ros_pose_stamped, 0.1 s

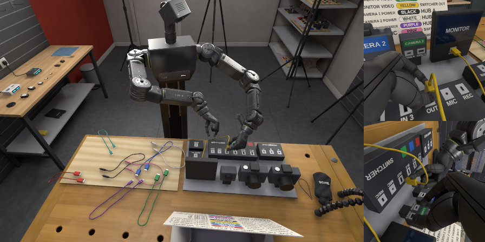R 518 134 155, 66 -22 -72, 27 96 -5, 9, tips 13 24 104, 13 54 105, 5 37 63, -9 33 55, -18 32 50. L 567 218 92, -17 -63 -76, -96 26 0, 7, tips 13 -26 104, 13 -53 105, 5 -37 53, -9 -36 47, -18 -35 43. Base. Camera 1209 -116 925, -73 10 -68, 17 98 -4
right_pose: {position: {x: 0.5184, y: 0.1343, z: 0.1553}, orientation: {x: 0.118, y: 0.919, z: -0.072, w: 0.369}}
right_gripper: {position: 0.0086}
right_thumb: {thumb_x: 0.0127, thumb_y: 0.0242, thumb_z: 0.1043}
right_index: {index_x: 0.0126, index_y: 0.0543, index_z: 0.1055}
right_middle: {middle_x: 0.0055, middle_y: 0.0365, middle_z: 0.0627}
right_ring: {ring_x: -0.0085, ring_y: 0.0334, ring_z: 0.0553}
right_little: {little_x: -0.0178, little_y: 0.0324, little_z: 0.0497}
left_pose: {position: {x: 0.5670, y: 0.2181, z: 0.0924}, orientation: {x: 0.570, y: -0.745, z: 0.210, w: 0.276}}
left_gripper: {position: 0.0065}
left_thumb: {thumb_x: 0.0132, thumb_y: -0.0260, thumb_z: 0.1042}
left_index: {index_x: 0.0132, index_y: -0.0527, index_z: 0.1050}
left_middle: {middle_x: 0.0053, middle_y: -0.0375, middle_z: 0.0526}
left_ring: {ring_x: -0.0085, ring_y: -0.0359, ring_z: 0.0470}
left_little: {little_x: -0.0182, little_y: -0.0346, little_z: 0.0428}
base: {forward: 0.0000, left: 0.0000, turn_left: 0.000}

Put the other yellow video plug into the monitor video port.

right_pose: {position: {x: 0.5184, y: 0.1344, z: 0.1553}, orientation: {x: 0.118, y: 0.919, z: -0.072, w: 0.369}}
right_gripper: {position: 0.0088}
right_thumb: {thumb_x: 0.0125, thumb_y: 0.0237, thumb_z: 0.1038}
right_index: {index_x: 0.0124, index_y: 0.0547, index_z: 0.1054}
right_middle: {middle_x: 0.0054, middle_y: 0.0365, middle_z: 0.0628}
right_ring: {ring_x: -0.0086, ring_y: 0.0334, ring_z: 0.0554}
right_little: {little_x: -0.0172, little_y: 0.0324, little_z: 0.0495}
left_pose: {position: {x: 0.5673, y: 0.2183, z: 0.0839}, orientation: {x: 0.571, y: -0.742, z: 0.218, w: 0.276}}
left_gripper: {position: 0.0000}
left_thumb: {thumb_x: 0.0150, thumb_y: -0.0449, thumb_z: 0.0972}
left_index: {index_x: 0.0159, index_y: -0.0354, index_z: 0.0988}
left_middle: {middle_x: 0.0053, middle_y: -0.0370, middle_z: 0.0533}
left_ring: {ring_x: -0.0086, ring_y: -0.0361, ring_z: 0.0469}
left_little: {little_x: -0.0177, little_y: -0.0341, little_z: 0.0432}
